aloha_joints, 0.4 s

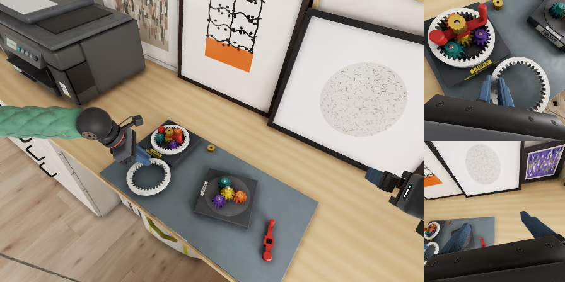R joints 8 79 -17 131 -128 47 37, 663 -407 358, 70 25 -67, 28 -96 -6, 110. L joints 2 46 -39 126 -153 63 17, 537 178 42, 42 -30 -86, -58 -81 0, 14. Torso joints 844. Camera 294 -309 685, 52 44 -73, 68 -74 3
[0.032, 0.805, -0.677, 2.195, -2.676, 1.101, 0.296, 0.13, 0.145, 1.376, -0.301, 2.279, -2.230, 0.827, 0.649, 1.00, 0.844]

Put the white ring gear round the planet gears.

[0.183, 0.760, -0.716, 2.237, -2.562, 1.249, 0.215, 0.08, 0.145, 1.376, -0.301, 2.277, -2.229, 0.827, 0.647, 1.00, 0.844]
